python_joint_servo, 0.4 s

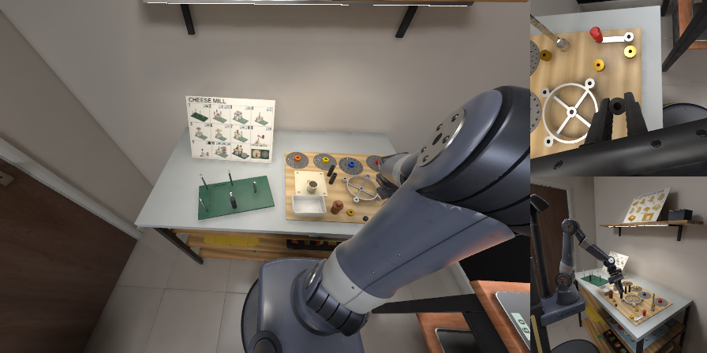R joints 33 16 113 -38 34 -109, 352 -282 145, 12 -49 -86, -97 -25 1, 18. Torso joints 521. Base. Camera 16 155 680, 62 2 -78, 3 -100 0
arm.servo_j([0.581, 0.285, 1.969, -0.666, 0.585, -1.903])
arm.gripper.move(0.018)
torso.move(0.521)
base.move(0.000, 0.000, 0.000)

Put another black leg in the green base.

arm.servo_j([0.288, 0.103, 2.114, -0.647, 0.643, -1.880])
arm.gripper.move(0.000)
